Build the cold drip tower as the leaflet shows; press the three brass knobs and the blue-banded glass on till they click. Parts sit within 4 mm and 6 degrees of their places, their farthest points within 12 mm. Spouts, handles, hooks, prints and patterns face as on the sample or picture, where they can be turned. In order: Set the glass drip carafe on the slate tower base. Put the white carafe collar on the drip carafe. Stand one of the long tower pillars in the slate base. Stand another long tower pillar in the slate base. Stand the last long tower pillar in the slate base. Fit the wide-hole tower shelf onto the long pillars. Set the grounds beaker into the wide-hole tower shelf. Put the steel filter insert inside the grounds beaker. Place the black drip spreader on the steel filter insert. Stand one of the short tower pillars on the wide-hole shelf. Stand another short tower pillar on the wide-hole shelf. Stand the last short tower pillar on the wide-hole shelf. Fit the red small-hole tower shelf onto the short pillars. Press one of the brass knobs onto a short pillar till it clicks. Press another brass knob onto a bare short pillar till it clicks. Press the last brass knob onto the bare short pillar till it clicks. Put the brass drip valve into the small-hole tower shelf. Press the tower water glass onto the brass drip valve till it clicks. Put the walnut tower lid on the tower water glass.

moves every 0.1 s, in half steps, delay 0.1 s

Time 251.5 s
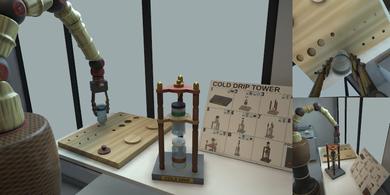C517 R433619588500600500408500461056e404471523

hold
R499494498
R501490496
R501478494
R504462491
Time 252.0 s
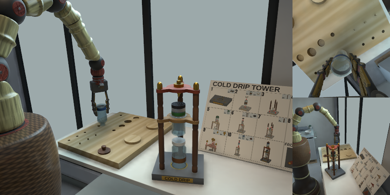C517 R433617587500600500408500461056e404470522

R512446484
R520434474
R529424462
R536420453
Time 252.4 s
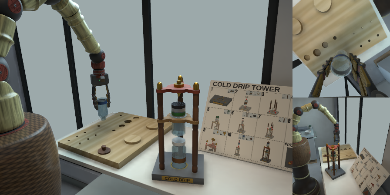C517 R437604582500600500408500461056e404460514

R543418446
R546420441
R549424439
R551426438
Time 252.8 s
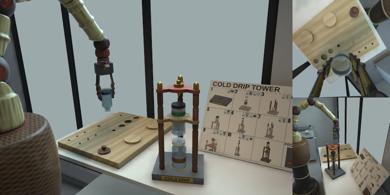C517 R447588570500600500408500461056e405449501

R552428436
R552430434
R555432433
R555434433
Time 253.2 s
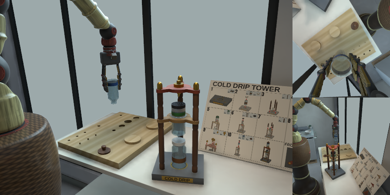C517 R458573556500600500408500461056e406441489

R557434433
R557436431
R557438429
R557440429
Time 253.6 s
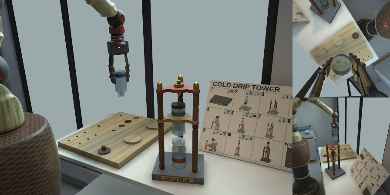C517 R470560542499600500408500461056e406436479

R559440430
R560440428
R560444426
R560446426
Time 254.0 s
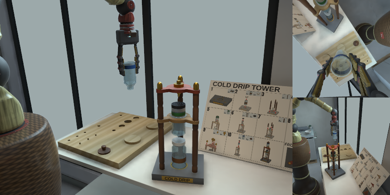C517 R483548526499600500408499461056e406433470

R562446428
R562448426
R562452426
R562454426
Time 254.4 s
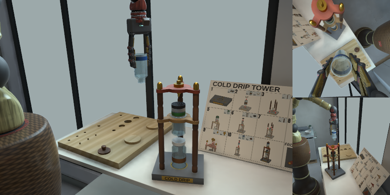C517 R496537510499600500408499461056e409431465

R563456424
R563456424
R563460424
R563464424
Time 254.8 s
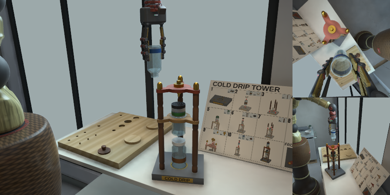C517 R511528494499600500408499461056e415432460

R560470426
R557476429499502498500
R549486439
R540494452
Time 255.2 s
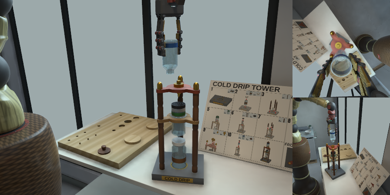C517 R525524477499600500407499462056e423435456

R526500469
R513504480
R502504492
R499500498
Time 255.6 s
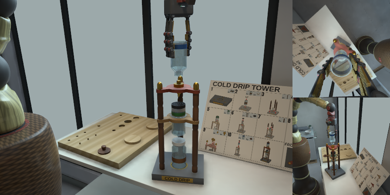C517 R528525473500600500407500462056e426436455

hold
hold
R496498499
hold
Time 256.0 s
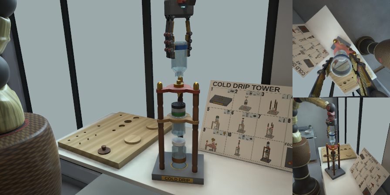C517 R528526473500600499407500462056e426437455

R496496501
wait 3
R496496501
R493496503
hold
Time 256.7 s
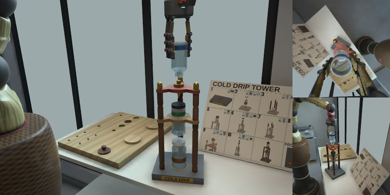C517 R528526473500600499407500462056e426437455

R493494503
hold
hold
R496504499
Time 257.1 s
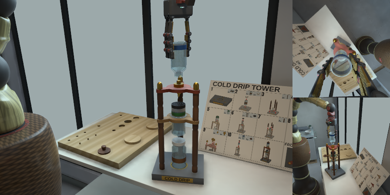C517 R528526474500600499407500462056e426436455

R496510499
R496514501
R496512501
R496512501
